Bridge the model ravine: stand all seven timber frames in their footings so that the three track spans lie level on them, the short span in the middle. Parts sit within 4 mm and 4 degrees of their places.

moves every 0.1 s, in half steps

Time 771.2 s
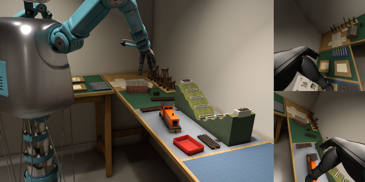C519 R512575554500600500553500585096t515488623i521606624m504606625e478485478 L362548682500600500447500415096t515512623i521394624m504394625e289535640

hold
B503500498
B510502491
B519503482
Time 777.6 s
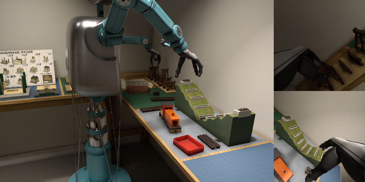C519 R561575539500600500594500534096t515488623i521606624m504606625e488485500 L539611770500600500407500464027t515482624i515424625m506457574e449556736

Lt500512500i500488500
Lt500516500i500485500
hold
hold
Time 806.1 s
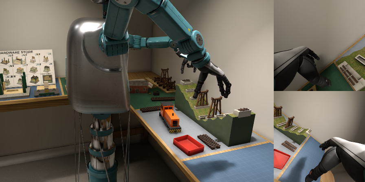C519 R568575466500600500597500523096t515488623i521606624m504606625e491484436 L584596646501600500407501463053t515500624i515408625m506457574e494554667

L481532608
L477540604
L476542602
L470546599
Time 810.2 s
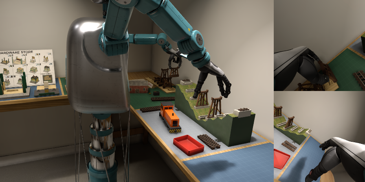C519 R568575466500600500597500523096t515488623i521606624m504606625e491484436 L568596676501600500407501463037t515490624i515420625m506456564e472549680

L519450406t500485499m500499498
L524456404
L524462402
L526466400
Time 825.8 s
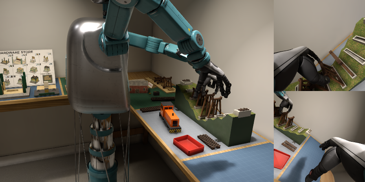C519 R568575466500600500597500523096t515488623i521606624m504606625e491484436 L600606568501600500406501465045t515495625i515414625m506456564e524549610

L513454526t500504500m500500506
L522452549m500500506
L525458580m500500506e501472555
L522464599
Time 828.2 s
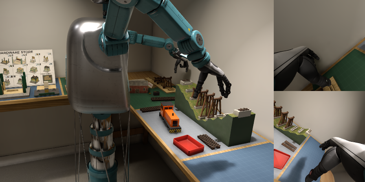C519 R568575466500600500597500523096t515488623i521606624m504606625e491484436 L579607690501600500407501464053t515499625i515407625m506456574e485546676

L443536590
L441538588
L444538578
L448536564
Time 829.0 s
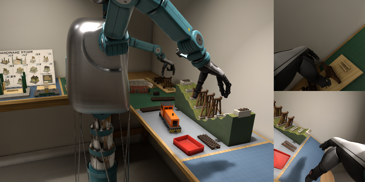C519 R568575466500600500597500523096t515488623i521606624m504606625e491484436 L561620714501600500407501464053t515499625i515407625m506456574e474551679

hold
hold
hold
L500508500t500496500i500505500
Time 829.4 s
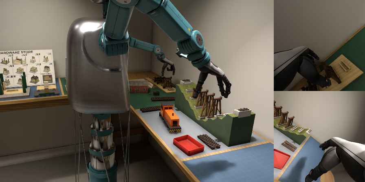C519 R568575466500600500597500523096t515488623i521606624m504606625e491484436 L561620714501600500407501464052t515499625i515407625m506456574e475551679

L500518500
L502524500t500496500i500505500
L500524500t500496500i500505500
L500516500t500496500i500505500
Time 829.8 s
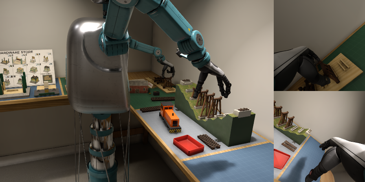C519 R568575466500600500597500523096t515488623i521606624m504606625e491484436 L561624714501600500407501464045t515495625i515413625m506456574e476553678

L500510500t500496500i500505500
Lt500496500i500505500
Li500505500
Lt500501500i500501500
Lt500496500i501505500
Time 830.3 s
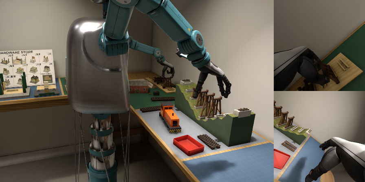C519 R568575466500600500597500523096t515488623i521606624m504606625e491484436 L561625714501600500407501464039t515492625i515419625m506456574e477554677

Lt500490499i501509499m500500497
L500498500t500486499i501513499
L500484500t501487499m500500497
L500462500500496500500t501486499i501514498m500500497
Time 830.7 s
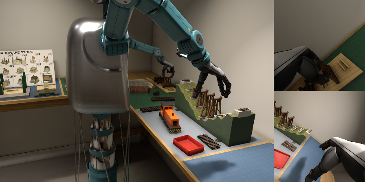C519 R568575466500600500597500523096t515488623i521606624m504606625e491484436 L561624714501600500407501464037t515490624i515420625m506456571e476553678

L500432498500484500500m500500497e478458517
L498408496500470500500m500500497e473448521
L501394494500464500500e480450518
Re497506496 L503392492500462500500m500500497
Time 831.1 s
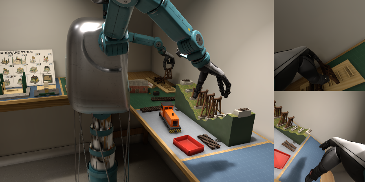C519 R568575466500600500597500523096t515488623i521606624m504606625e491484436 L561604713501600501416501445037t515490624i515421625m506456567e471544682

L503390492500460500500
L503388490500460500500m500500497
L503388490500460502500
L501392488498462502500
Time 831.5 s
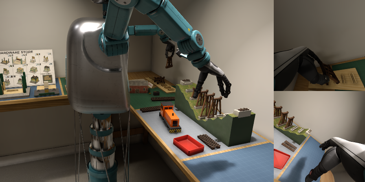C519 R568574466500600500597500523096t515488623i521606624m504606625e491485435 L562580711500600501436501423037t515490624i515421625m506456564e472537682

L496404481498466500500m500499498
L491422475500470500500
L491454471500478502500
L495482473500486502500
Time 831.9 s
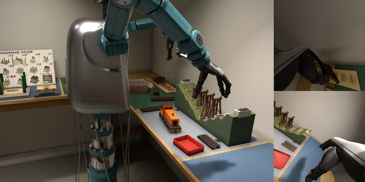C519 R568575466500600500597500523096t515488623i521606624m504606625e491485435 L560566706500600500452500412037t515490624i515421625m506455562e476532681

L498498484
L499500494500498500500
hold
hold
hold
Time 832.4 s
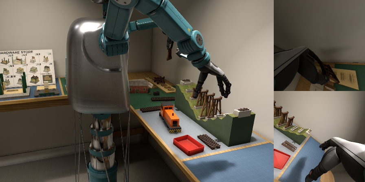C519 R568575466500600500597500523096t515488623i521606624m504606625e491485435 L560566704501600500454501411037t515490624i515421625m506455562e476532681

B498497494
B496491483
B493483471
L501498494 B489476459
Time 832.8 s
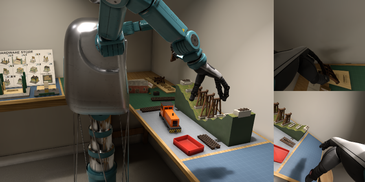C519 R562574454500600500599500517096t515488623i521606624m504606625e485485430 L569567692500600500448500414037t515490624i515421625m506455562e481532676

L501498494502500500500 B486471449
L498498498 B483466441
B481462434
B480459429
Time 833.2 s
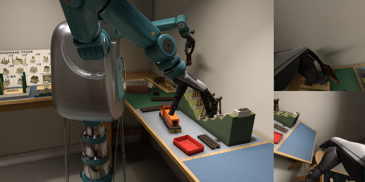C519 R538574418500600500600500498096t515488623i521606624m504606625e459485410 L589567651500600501433501426037t515490624i515421625m506455562e499532653

B479458425
B478457423
B478457424
B478459427
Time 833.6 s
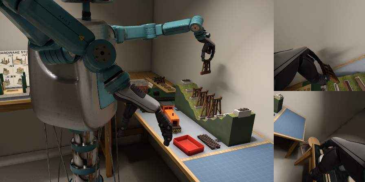C519 R499575382500600500597500475096t515488623i521606624m504606625e421485392 L603566597500600501418501443037t515490624i515421625m506455562e516532619

B480461431
B482465437
B485469445
B488474454
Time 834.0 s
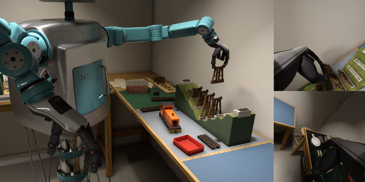C519 R463575360501600500591500458096t515488623i521606624m504606625e387485385 L604566552501600501409501459037t515490624i515421625m506455562e524532589

B491480464
B493486476
B497493488
hold
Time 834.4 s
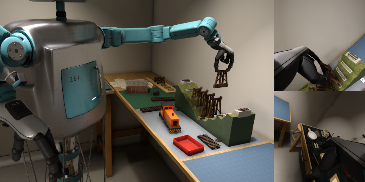C519 R449575354501600500588500452096t515488623i521606624m504606625e372485383 L603566537501600501406501465037t515490624i515421625m506455562e525532576

hold
hold
hold
hold
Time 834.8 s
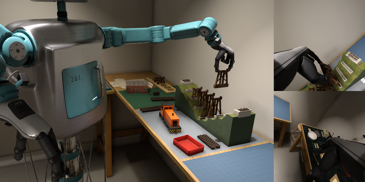C519 R450575355500600500588500452096t515488623i521606624m504606625e373485384 L603566537501600500406501465037t515490624i515421625m506455562e525532576

hold
hold
L512500501
L524504503500498498500
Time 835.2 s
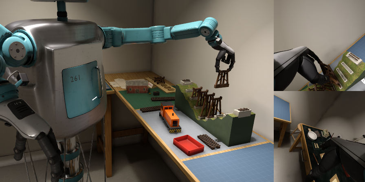C519 R450574355500600500588500452096t515488623i521606624m504606625e372485384 L605566538501600500406501465037t515490624i515421625m506455562e526532576

L534526504
L536554504
L525576507
L511590505
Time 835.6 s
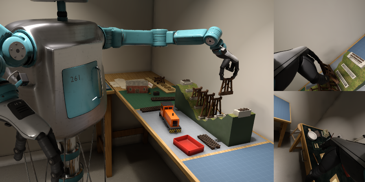C519 R450575355500600500588500452096t515488623i521606624m504606625e372485383 L611579539501600501407501464037t515490624i515421625m506455562e527535572

L501596506
L498594504
L500584502
L500570500e498518496
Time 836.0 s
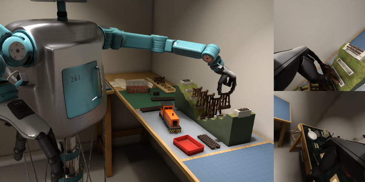C519 R450575355500600500588500452096t515488623i521606624m504606625e372485383 L611598539501600501407502464037t515490624i515421625m506455562e527543572

L500548500
L498528500
L500514500
L500504500
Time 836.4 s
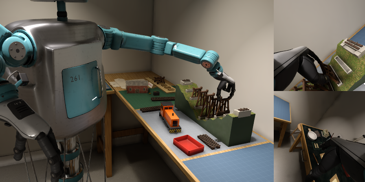C519 R450574355500600500588500452096t515488623i521606624m504606625e372485383 L611603539502600501407502464037t515490624i515421625m506455562e527545571

hold
hold
hold
L500500500
L500502500
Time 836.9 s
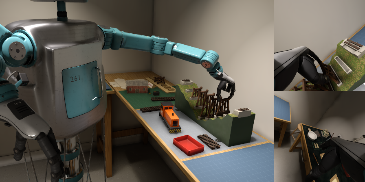C519 R450575355500600500588500452096t515488623i521606624m504606625e372485383 L611603539502600501407502464037t515490624i515421625m506455562e527545571

L500506502
L500510502
L500510500
L500508498
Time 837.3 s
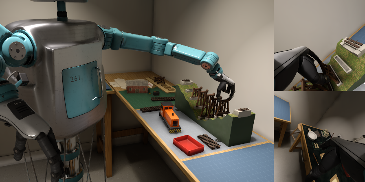C519 R450575355500600500588500452096t515488623i521606624m504606625e372485383 L611605540502600501407502464037t515490624i515421625m506455562e527545571

L500508500
L500508500
L500510500
L500510500
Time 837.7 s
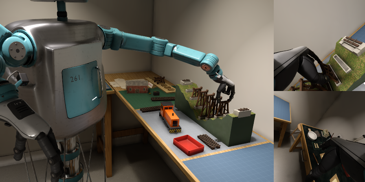C519 R450575355500600500588500452096t515488623i521606624m504606625e372485383 L611607540502600501407502464037t515490624i515421625m506455562e527546571

hold
L500502500
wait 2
L500502500t500493500i500507500
Lt500499500i500501500
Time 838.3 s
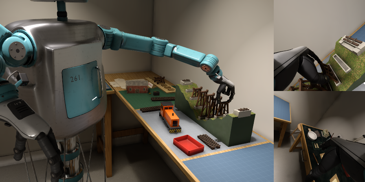C519 R450575355500600500588500452096t515488623i521606624m504606625e372485383 L611608540502600501407502464037t515490624i515421625m506455562e527547571

Lt500501500i500499500
Lt500502500i500499500
L500498500t500502500i500498500
L500494500t500503500i500498500
L500480500t500508500i500490500m500501504
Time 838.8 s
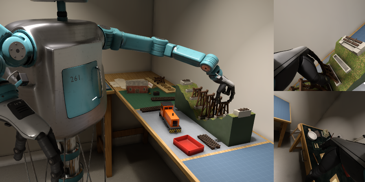C519 R450575355500600500588500452096t515488623i521606624m504606625e372485383 L611607540502600501407502464043t515494625i514417625m506455562e527546571

L498466500500502498500t500507500i500490500m500502507
L496460500500514498500t500504500i501493500m500501509
L494462503500526500500
L489462505500536502500m500500505
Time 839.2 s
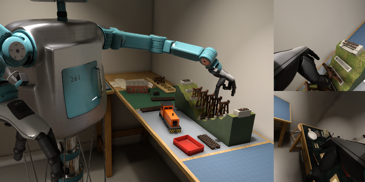C519 R450575355500600500588500452096t515488623i521606624m504606625e372485383 L610599540502600500403502476052t515500625i515408626m506457572e525544575

L485460506500540502500m500500503
L481460508500540500500
L475462509500540500500
L471466511500540502500
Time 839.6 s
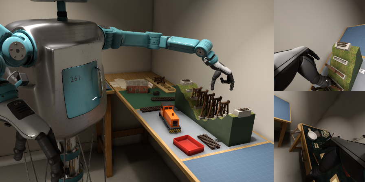C519 R450575355500600500588500452096t515488623i521606624m504606625e372485383 L606592541502600500400502502052t515500625i515408626m506457574e520540583

L468472512500540502500
L466482512500536502500
L468492512500532502500
L477498509500524500500
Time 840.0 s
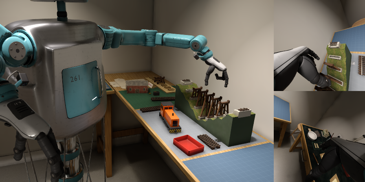C519 R450575355500600500588500452096t515488623i521606624m504606625e372485383 L599587544501600500405501531052t515500625i515408626m506457574e515538591

L485502506500516500500
hold
L498502502
hold
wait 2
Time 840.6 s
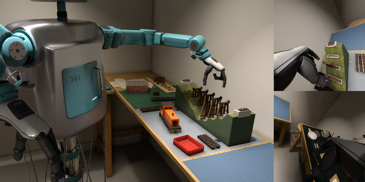C519 R450575355500600500588500452096t515488623i521606624m504606625e372485383 L597588545501600500406501535052t515500625i515408626m506457574e513537593

B501505505
B501514514
B502524525
L503504506 B502533535
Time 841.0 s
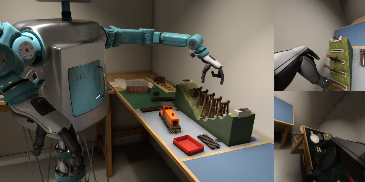C519 R462575362500600500590500457096t515488623i521606624m504606625e380485386 L598587560501600500405501530052t515500625i515408626m506457574e512537601

B502542543
B503549551
B503555558
B502561563
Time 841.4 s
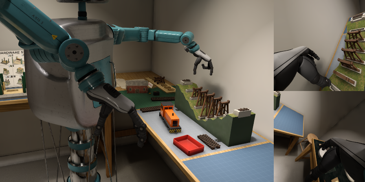C519 R489575386500600500595500470096t515488623i521606624m504606625e407485399 L597587600501600500401501517052t515500625i515408626m506457574e505537632

B502565567
B502567569
B502567570
B502567570
